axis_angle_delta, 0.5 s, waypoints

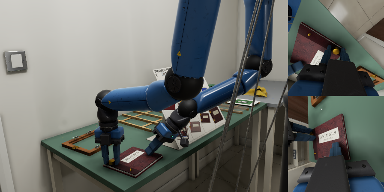R 375 60 30, 57 36 -73, 0 -90 -44, 0. L 454 188 28, 0 1 -100, 92 39 0, 32. Base. Camera -123 747 433, 58 -78 -21, -81 -59 -5

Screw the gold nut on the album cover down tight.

right position: 0.1 0.0 -0.7; rotation: -0.63 0.78 -0.02 0.7; gripper: 0.1
left position: 0.1 0.0 0.0; rotation: 0.00 0.00 1.00 23.3; gripper: 0.0
